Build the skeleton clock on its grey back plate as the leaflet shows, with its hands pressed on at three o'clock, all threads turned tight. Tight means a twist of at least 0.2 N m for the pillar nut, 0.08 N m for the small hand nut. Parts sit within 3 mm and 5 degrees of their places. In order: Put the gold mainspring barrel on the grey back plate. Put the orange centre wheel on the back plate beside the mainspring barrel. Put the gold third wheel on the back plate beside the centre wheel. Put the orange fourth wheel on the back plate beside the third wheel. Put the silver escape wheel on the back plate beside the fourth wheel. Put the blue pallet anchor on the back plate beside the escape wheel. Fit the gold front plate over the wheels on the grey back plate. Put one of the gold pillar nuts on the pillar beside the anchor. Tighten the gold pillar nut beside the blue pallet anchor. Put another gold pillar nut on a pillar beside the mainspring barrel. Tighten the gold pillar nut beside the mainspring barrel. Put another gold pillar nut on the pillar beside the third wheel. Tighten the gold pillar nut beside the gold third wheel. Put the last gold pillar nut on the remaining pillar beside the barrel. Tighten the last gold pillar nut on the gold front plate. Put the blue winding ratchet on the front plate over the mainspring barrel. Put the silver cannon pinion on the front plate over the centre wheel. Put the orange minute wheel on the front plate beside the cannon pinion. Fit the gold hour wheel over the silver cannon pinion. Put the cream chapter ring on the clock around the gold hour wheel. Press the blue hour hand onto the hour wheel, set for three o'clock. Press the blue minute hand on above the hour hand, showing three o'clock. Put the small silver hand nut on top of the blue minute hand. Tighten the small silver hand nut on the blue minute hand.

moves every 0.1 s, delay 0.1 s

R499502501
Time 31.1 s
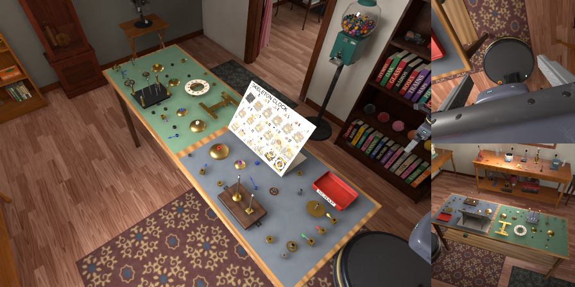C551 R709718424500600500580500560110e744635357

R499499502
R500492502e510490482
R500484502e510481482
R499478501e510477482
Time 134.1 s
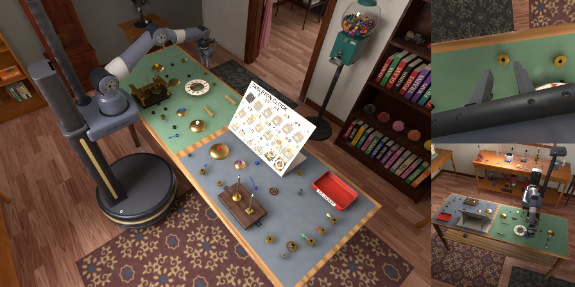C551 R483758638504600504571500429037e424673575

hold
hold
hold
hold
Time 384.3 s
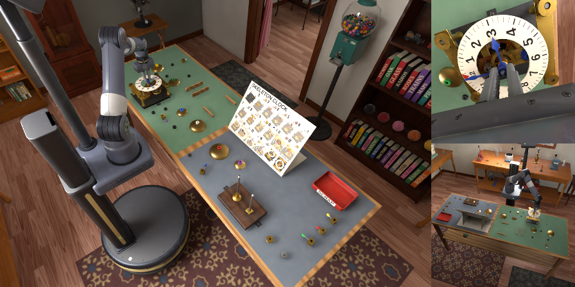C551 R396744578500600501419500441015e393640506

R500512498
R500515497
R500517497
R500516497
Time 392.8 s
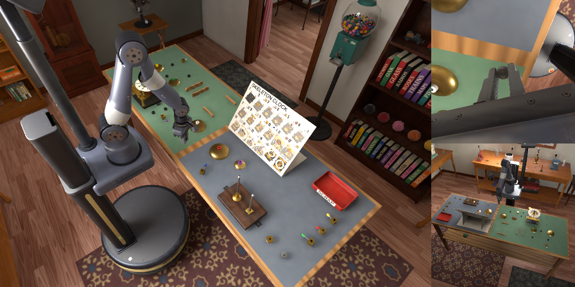C551 R459756468500600500462500407019e427621454

R478493537500481501500
R479494537501481500500
R478494537501481500500
R478493537501481501500
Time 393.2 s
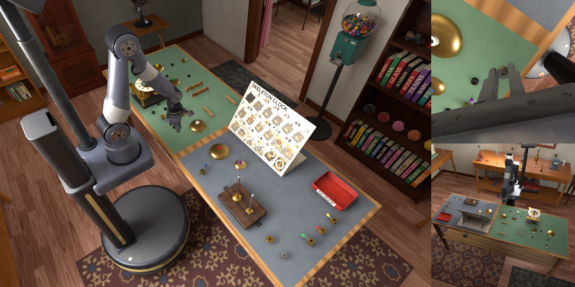C551 R449752485500600500490500400019e419619460

R479493537501481501500
R479493537501481500500
R479493536501482500500
R479493537500482501500
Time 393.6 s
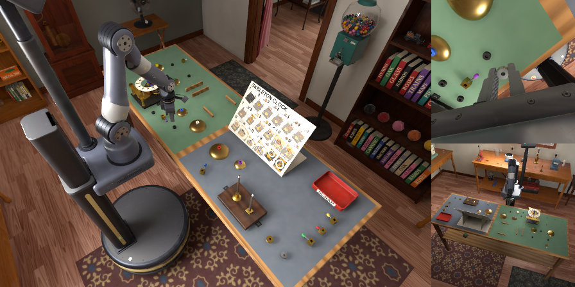C551 R440749501500600500519500402019e413619466

R479494537500481501500
R479493537501481500500
R479493537501481500500
R478493537500481501500
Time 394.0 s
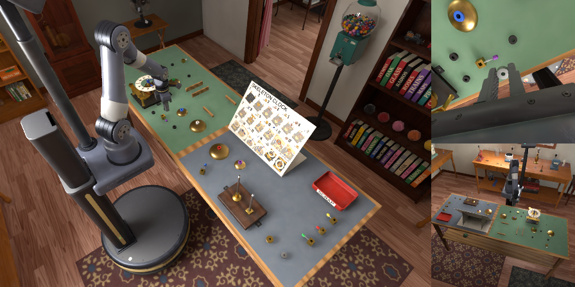C551 R430745518500600500545500411019e408620471

R479493536500482501500
R479492537501481500500
R479493535501481500500
R479492536501481500500
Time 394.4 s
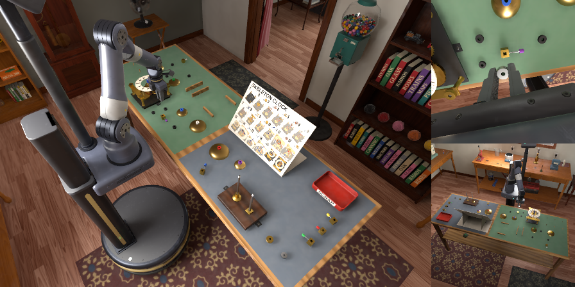C551 R421742534500600500569500427019e404622478

R479492536500482501500
R478492537500481501500
R479493537500481500500
R479493537501481500500
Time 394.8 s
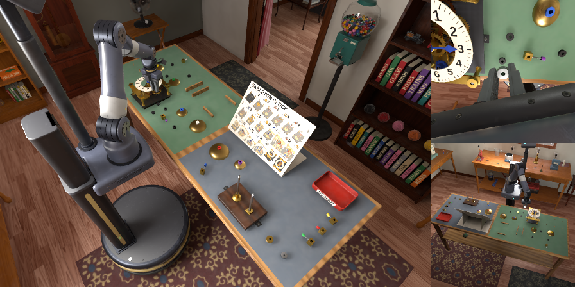C551 R412738550500600499586500449019e400625486

R479492536501482500500
R478493536501481500500
R478496536500481500500
R480501535500482501500
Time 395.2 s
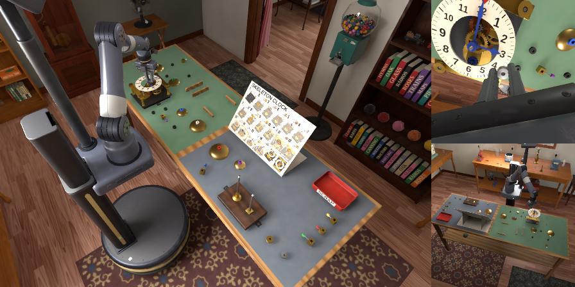C551 R402735567500600500597500476019e396630494

R483507529500485501500
R487510520501489500500
R493507510501494500500
hold
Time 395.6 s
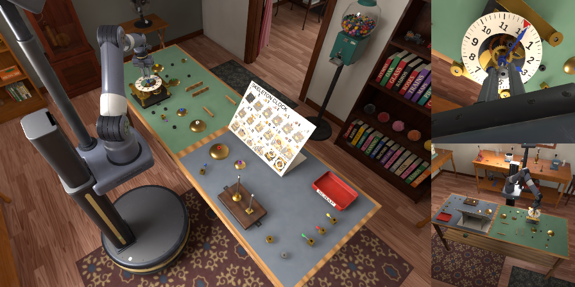C551 R396738578500600499600500496019e393638504

R500501499
hold
hold
R501503498
R501505498
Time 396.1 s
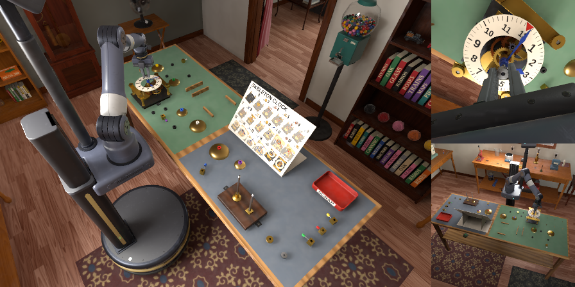C551 R395738579500600500600500496019e393639504

R501506498501500500500
R500506499
R500506499
R500506499500504500500
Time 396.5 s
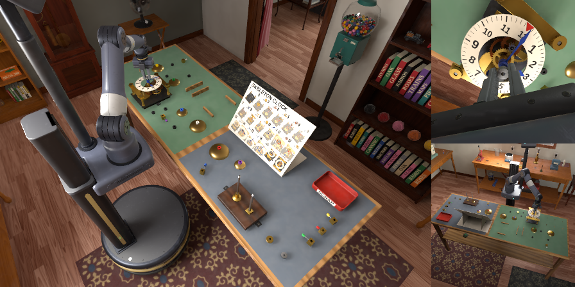C551 R396740579500600500600500496019e393639505

R500504498500524500500
R500502499500544500500
R500502499500554500500
R500502499501557500500
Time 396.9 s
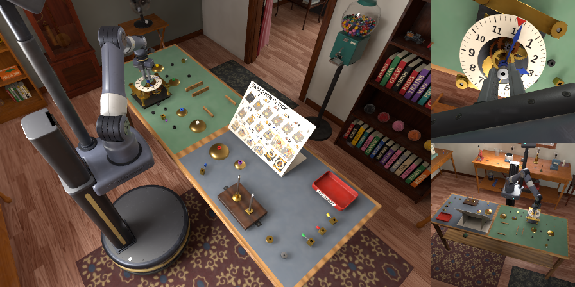C551 R396742579500600500593500464019e393640505

R500502499501556500500
R500502499500556500500
R500502499500557500500
R500502499501557500500
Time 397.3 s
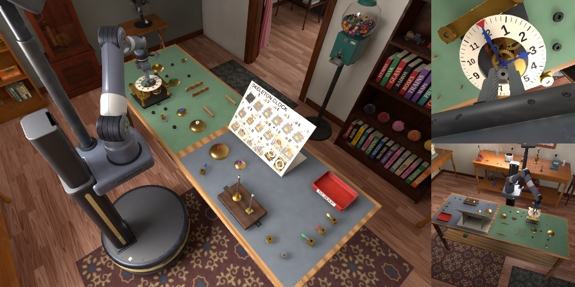C551 R396742578500600500536500407019e393640505

R500502499501556500500
R500502499501558500500
R500502499501557500500
R500502499501557500500
